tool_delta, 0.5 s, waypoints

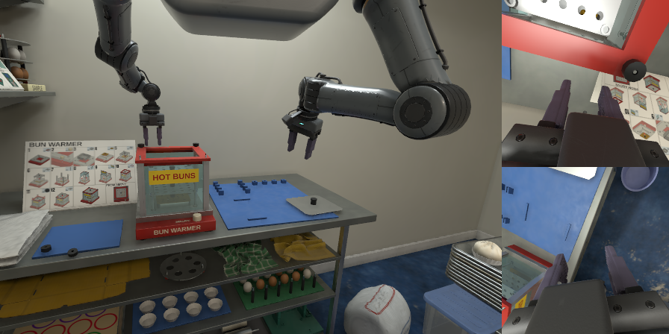R 171 163 893, -4 94 34, 77 24 -59, 56. L -409 202 1148, 1 100 -1, -90 0 -43, 42. Base. Camera 482, 1 25 97, 100 -5 0

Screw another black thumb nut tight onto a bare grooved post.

R500500500 L497608539500499410500 B500500500
